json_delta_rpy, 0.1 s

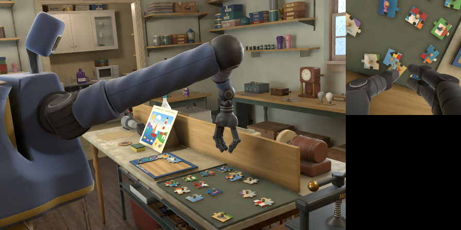R 805 -263 155, 1 6 -100, -11 99 6, 15, tips 0 -20 177, 15 18 178, -15 18 178. Base. Camera -373 -1386 656, 60 78 -20, 78 -62 -8

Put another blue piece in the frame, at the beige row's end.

{"arm": {"position": {"x": 1.5, "y": -9.2, "z": -8.1}, "rotation": {"roll": 0.7, "pitch": 0.1, "yaw": -7.7}, "grip": 0.11}}
